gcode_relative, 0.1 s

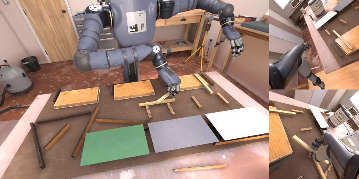R 509 16 70, 0 -1 -100, 92 40 0, 7, tips 16 35 124, 24 57 124, 6 56 125, -9 40 58, -21 40 53. L 412 440 165, 0 0 -100, -98 17 0, 96, tips 15 29 113, 21 -122 114, 4 -123 115, -13 -124 111, -28 -117 92. Base. Camera 899 -302 482, -74 24 -63, 36 93 -6

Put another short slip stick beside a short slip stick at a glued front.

T1 G91 G1 X-3.2 Y9.3 Z0.2 A0.2 B0.2 C4.2 S0.0
